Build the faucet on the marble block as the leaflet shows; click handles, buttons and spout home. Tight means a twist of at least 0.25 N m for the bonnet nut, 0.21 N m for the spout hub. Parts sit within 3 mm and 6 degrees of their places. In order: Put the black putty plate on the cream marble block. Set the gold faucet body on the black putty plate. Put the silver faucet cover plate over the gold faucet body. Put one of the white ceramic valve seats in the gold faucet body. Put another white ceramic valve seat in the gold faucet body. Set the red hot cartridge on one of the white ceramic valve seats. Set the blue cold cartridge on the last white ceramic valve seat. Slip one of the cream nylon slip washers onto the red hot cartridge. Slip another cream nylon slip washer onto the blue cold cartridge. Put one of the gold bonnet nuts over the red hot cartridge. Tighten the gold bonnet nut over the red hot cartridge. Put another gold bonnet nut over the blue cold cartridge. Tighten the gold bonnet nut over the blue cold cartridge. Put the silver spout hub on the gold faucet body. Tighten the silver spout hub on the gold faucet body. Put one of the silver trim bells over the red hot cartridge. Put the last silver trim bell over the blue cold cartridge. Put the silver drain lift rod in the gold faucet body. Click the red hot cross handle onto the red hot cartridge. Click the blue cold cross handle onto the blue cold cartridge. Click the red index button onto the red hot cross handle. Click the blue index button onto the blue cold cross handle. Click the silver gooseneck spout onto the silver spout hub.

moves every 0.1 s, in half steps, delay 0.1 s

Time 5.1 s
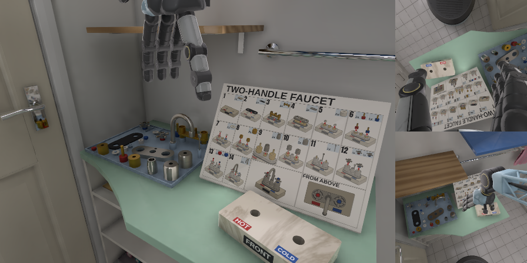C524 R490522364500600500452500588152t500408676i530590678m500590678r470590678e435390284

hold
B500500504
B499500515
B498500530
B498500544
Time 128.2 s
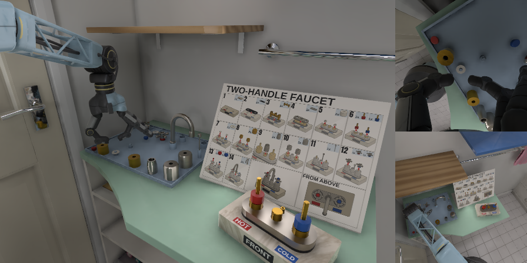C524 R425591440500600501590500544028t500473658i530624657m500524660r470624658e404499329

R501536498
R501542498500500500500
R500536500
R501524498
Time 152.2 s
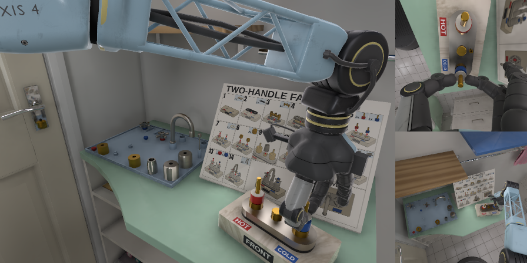C524 R548581337500600500574500567016t500478658i530600674m500518660r470600674e441497299

R500510500
hold
R500500500
hold
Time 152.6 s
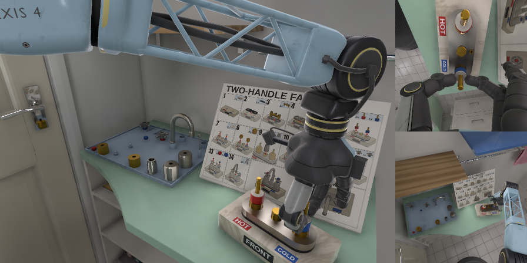C524 R548582337500600500574500567016t500478658i530600674m500518660r470600674e441497299

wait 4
Rt500503499m500496498
Rt500501499m500498499
Rt500499500m500501500
hold
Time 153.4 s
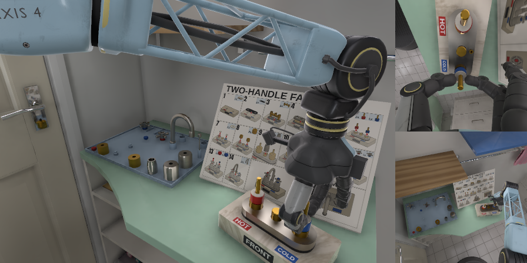C524 R548582337500600500574500567016t500478658i530600674m500518660r470600674e441497299

Rt500499500
Rt500498500m500502500
Rt500497500m500503500
Rt500495500i500504498m500507500r500504498
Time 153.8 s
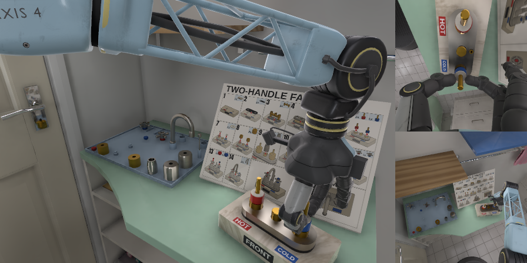C524 R548582337500600500574500567019t500477658i530600674m500519660r470600674e441497299

Ri500514492m500507500r500514492
Rt500498500i500516490m500504500r500518489
Ri500516489m500501500r500516489
R498492499i500512491r500510492
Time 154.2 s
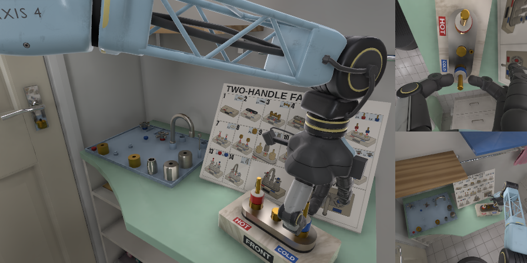C524 R548582337500600500574500567029t500473657i530614666m500525660r470616665e441497299

R498484499r500506494
R500484500i500504496r500504496
Rr500505496
Ri500503498r500503497
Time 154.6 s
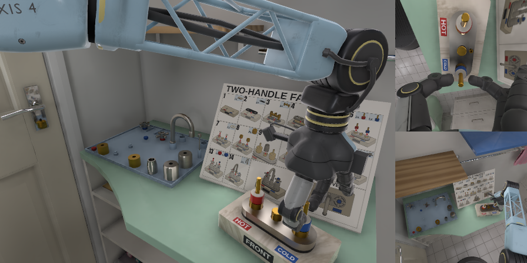C524 R548579337500600500574500567029t500473657i530623659m500525660r470620661e440497299

Ri500505496r500505496
Ri500504496r500502498
Rt500496505m500504505
Rt500481516m500520515
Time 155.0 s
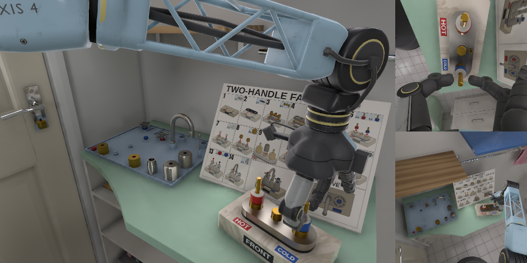C524 R548579337500600500574500567029t500473658i530624658m500525660r470624657e440497299

Rt500457521i500503497m500544520
Rt500443513m500555512
Rt500454503m500539503
Rm500523497
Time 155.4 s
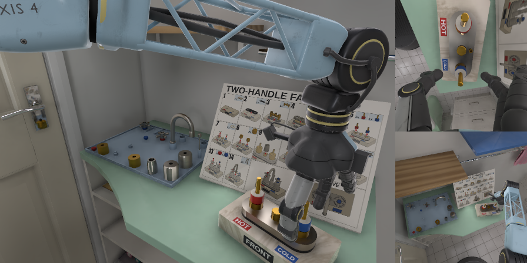C524 R548579337500600500574500567109t500435679i530622659m500567681r470624657e441497299

Rt500489497
hold
Ri500502498m500500499
R494492504t500503500m500495500
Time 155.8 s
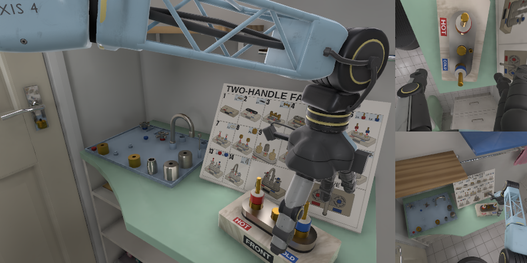C524 R548579337500600500574500567152t500408676i530622659m500590678r470624657e441497299

R486482510t500507500m500492500
R472480522500498500500t500510500i500503497m500491500
R457486534t500510499m500490500
R442492546500496500500t500509499m500490500
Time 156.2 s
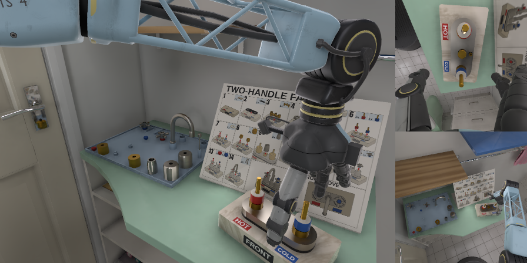C524 R545577339500600500574500567143t500415677i530621660m500581678r470624657e438496298

R432496553500494500500t500508500m500490500
R425498559t500507500m500489500
R423498561501496503500t500507500m500489500
R425500559501494503500t500507500m500489500
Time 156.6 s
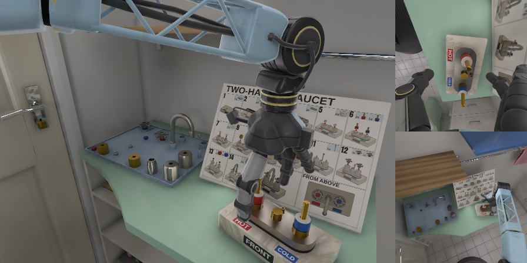C524 R529575352500600500572500569117t500426676i530621661m500567678r470624657e427492297

R425502559t500507500m500489500
R425502561500496500500t500508500m500489500
R425502559500494500500t500509500m500488500
R425502561499494502500t500509499m500488500
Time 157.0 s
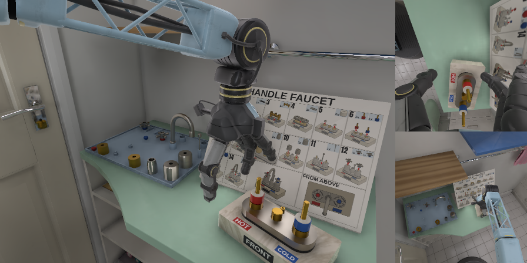C524 R512576365500600500569500572096t500434676i530621661m500553678r470624657e420490297

R423502559499496502500t500509499m500488500
R423502559502496501500t500509500m500489500
R425502559502494501500t500509500m500495500
R425504559t500509500m500496500
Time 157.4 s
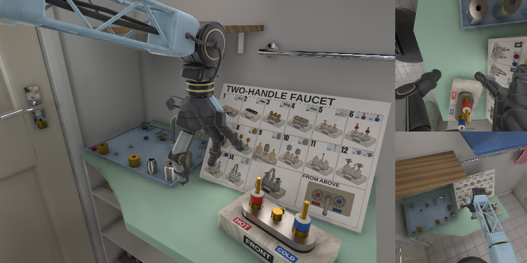C524 R496576378500600500567500575072t500444676i530621661m500539678r470624657e415489297

R425504561499496502500t500510500
R425502559499494502500t500511500
R425504561502494501500t500503500
R423504559502496501500t500502500i500502498m500493499r500498502
